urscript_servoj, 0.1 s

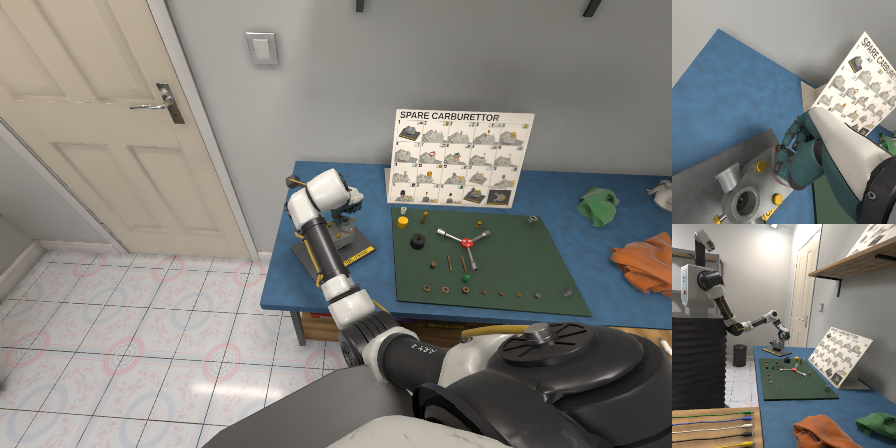R joints 25 -4 86 -31 -84 45, 541 -282 103, 0 0 -100, 66 -75 0, 0, tips 18 36 107, 18 57 108, 6 43 74, -10 40 66, -21 39 59. Torso joints 395. Base. Head -26 49. Camera 67 -37 694, 58 -28 -76, -43 -90 0
servoj([0.4290, -0.0669, 1.5029, -0.5409, -1.4683, 0.7916])
rq_move(255)
set_thumb([0.018, 0.036, 0.107])
set_index([0.018, 0.057, 0.108])
set_middle([0.006, 0.043, 0.074])
set_ring([-0.010, 0.040, 0.066])
set_little([-0.021, 0.039, 0.059])
set_torso([0.395])
set_base([0.000, 0.000, 0.0000])
set_head([-0.4484, 0.8511])

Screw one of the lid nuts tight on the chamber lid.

servoj([0.4832, -0.1015, 1.3906, -0.6725, -1.5511, 1.0474])
set_thumb([0.019, 0.038, 0.105])
set_index([0.019, 0.054, 0.106])
set_middle([0.006, 0.043, 0.072])
set_ring([-0.010, 0.041, 0.064])
set_little([-0.021, 0.040, 0.057])
set_base([0.000, 0.000, 0.0004])
set_head([-0.4463, 0.8507])
